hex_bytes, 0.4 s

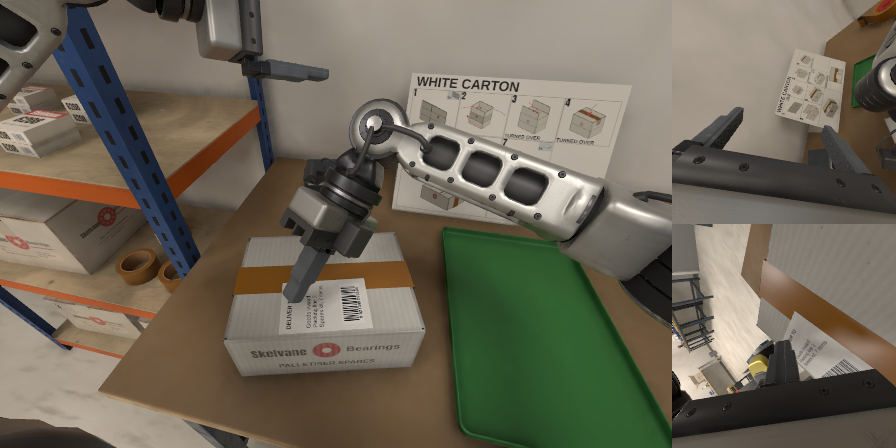R -50 293 210, -48 76 -43, 57 64 51, 0. L -24 35 389, 80 25 54, 1 90 -43, 108. Base. Head 20 41. Camera 430, 0 66 75, 100 0 0

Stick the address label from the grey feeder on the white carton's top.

5C55AD5607F77FA7E99B0800800800800800800049800800800800800
